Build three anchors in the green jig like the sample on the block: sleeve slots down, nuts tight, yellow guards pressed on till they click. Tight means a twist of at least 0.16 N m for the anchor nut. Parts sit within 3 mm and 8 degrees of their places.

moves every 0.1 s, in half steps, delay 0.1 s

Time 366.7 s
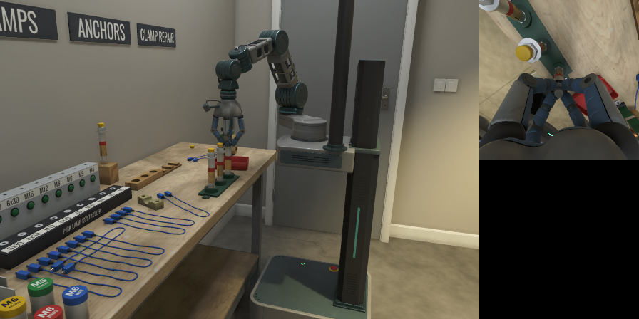C515 R491577602500600500527500596019t500481656i519500657m500518657r481500657e535486653

Rt500497500i503500500m500503500r497500500
R500498500500500500500t500497500i503500500m500503500r497500500
hold
hold
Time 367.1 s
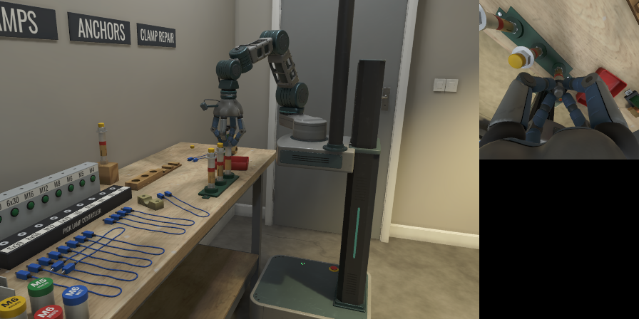C515 R491577603500600500532500595025t500477656i522500657m500522657r477500657e535486654

Ri501500500m500502500r498500500
R500500500500492500500t500499500i502500500m500503500
R500500500500456500500t500498501r498500500
R500500500500414500500t500498501i502500500
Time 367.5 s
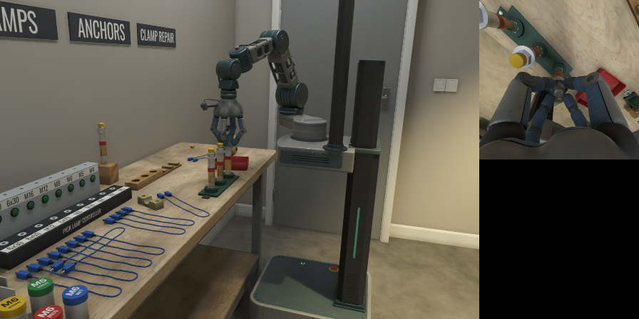C515 R491577602500600500520500598029t500476656i524500657m500525657r475500657e535485654

R500500500500394500500t500498501m500501500
R500500500500390500500
R500500500500388500500e499500499
R500500500500388500500
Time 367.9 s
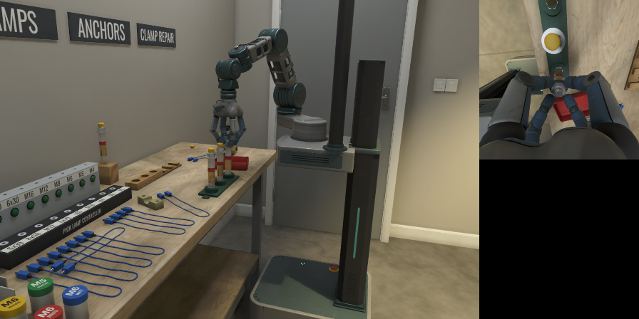C515 R491577602500600500445500583032t500474657i525500657m500525657r474500657e534484654

R501500501500388500500
R500500500501388501500
R500500500501390501500
R500500500500390500500
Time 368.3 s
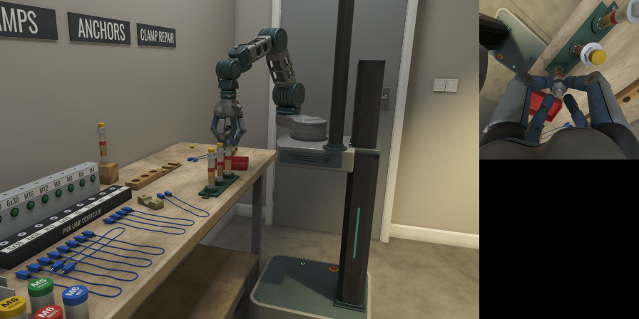C515 R491577602500600500402500518032t500474657i525500657m500525657r474500657e533483654

R500500500500388500500
R500500500500388500500e499502499
R500500500501390501500
R501500501501390501500
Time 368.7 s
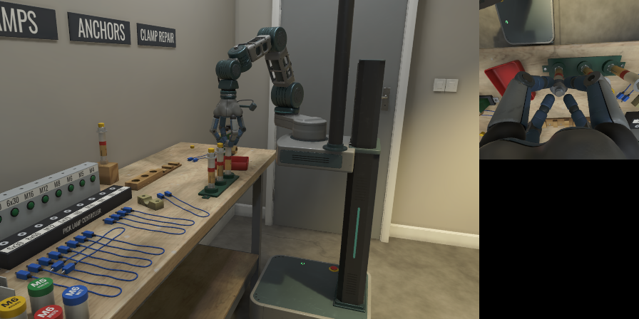C515 R491577602500600500419500441032t500474657i525500657m500525657r474500657e533483654

R500500500501388499500
R500500500501388499500
R500500500500390500500
R500498500500390500500
